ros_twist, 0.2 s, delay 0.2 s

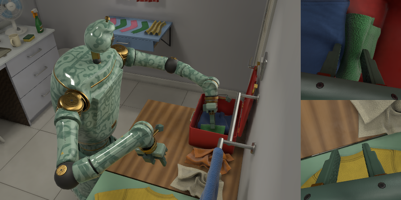R 511 -275 151, 21 25 -95, 98 -6 20, 39. L 677 110 53, 22 -53 -82, -1 -84 54, 35. Base. Camera 752 -948 1026, -29 74 -61, 94 34 -4

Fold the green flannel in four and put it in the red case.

right_twist: {linear: {x: 0.000, y: 0.000, z: 0.000}, angular: {x: 0.00, y: 0.00, z: 0.00}}
right_gripper: {position: 0.039}
left_twist: {linear: {x: 0.004, y: -0.003, z: 0.009}, angular: {x: 0.00, y: 0.00, z: 0.00}}
left_gripper: {position: 0.021}
cmd_vel: {linear: {x: 0.000, y: 0.000}, angular: {z: 0.00}}
